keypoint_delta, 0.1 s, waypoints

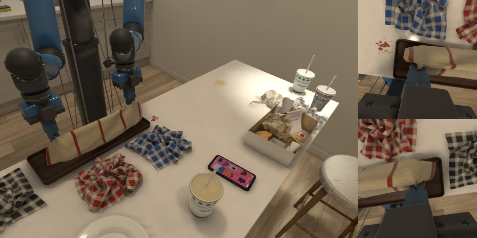R -328 502 503, 11 99 -9, -68 0 -73, 3. L -134 503 709, 10 99 -10, -69 -1 -73, 3. Base. Camera 1560, 6 63 78, 100 -9 0

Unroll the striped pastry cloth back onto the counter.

R497504502499500493505500499 L500504501503500505497500499 B500500500
